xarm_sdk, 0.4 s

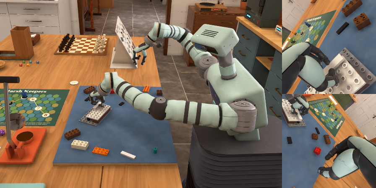R 507 -290 210, 0 0 -100, 100 0 0, 11, tips 13 23 104, 13 56 105, 5 37 63. L 718 -99 52, -2 -3 -100, -90 44 1, 5, tips 15 -27 90, 15 -51 91, 5 -38 53. Base. Camera 566 1036 775, -5 -87 -50, -100 4 3
right.set_servo_cartesian([507.2, -289.6, 209.5, -179.7, 0.0, 90.1])
right.set_gripper_position(117)
right.move_thumb(12.8, 22.6, 104.3)
right.move_index(13.2, 55.8, 104.9)
right.move_middle(5.4, 36.9, 62.6)
left.set_servo_cartesian([717.7, -98.7, 52.1, 179.6, -1.8, -115.9])
left.set_gripper_position(49)
left.move_thumb(15.2, -27.2, 90.0)
left.move_index(15.0, -51.3, 91.2)
left.move_middle(5.2, -37.6, 53.0)
base.move(0.0, 0.0, 0.0)

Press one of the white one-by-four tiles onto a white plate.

right.set_servo_cartesian([507.1, -289.9, 209.4, -179.8, 0.0, 90.0])
right.set_gripper_position(124)
right.move_index(13.1, 56.0, 104.9)
right.move_middle(5.4, 36.9, 62.7)
left.set_servo_cartesian([716.9, -99.3, 48.8, 179.5, -1.8, -116.0])
left.set_gripper_position(0)
left.move_thumb(14.8, -34.1, 86.6)
left.move_index(16.0, -43.8, 87.5)
left.move_middle(5.2, -37.6, 52.9)
base.move(0.1, 0.1, 0.0)
